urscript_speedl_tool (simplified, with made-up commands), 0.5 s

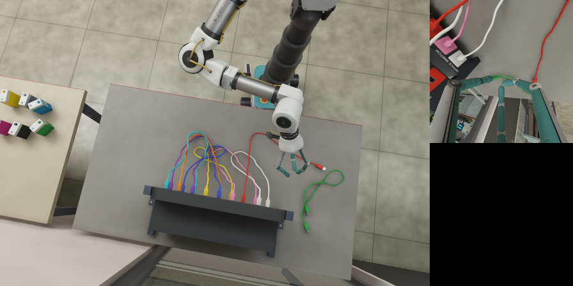R 300 1083 111, 28 81 -52, 87 2 50, 19, tips 0 -30 200, 7 4 199, -8 5 200. Base. Camera 1218, 0 98 20, 100 0 0

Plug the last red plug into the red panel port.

speedl(in_tool([0.013, 0.158, 0.105, -0.38, -0.02, -0.56]), a=5)
rq_move(228)
set_thumb([0.000, 0.000, 0.000])
set_index([0.000, 0.000, 0.000])
set_middle([0.000, 0.000, 0.000])
set_base([0.000, 0.000, 0.000])
